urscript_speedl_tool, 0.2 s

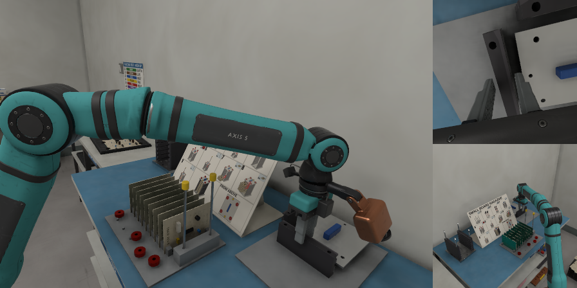R 234 393 499, -1 100 0, 79 1 62, 31. Base. Camera 463, 1 32 95, 100 -4 0

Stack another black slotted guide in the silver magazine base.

speedl(in_tool([0.002, 0.004, 0.032, 0.00, 0.00, 0.00]), a=5)
rq_move(184)
set_base([0.000, 0.000, 0.00])
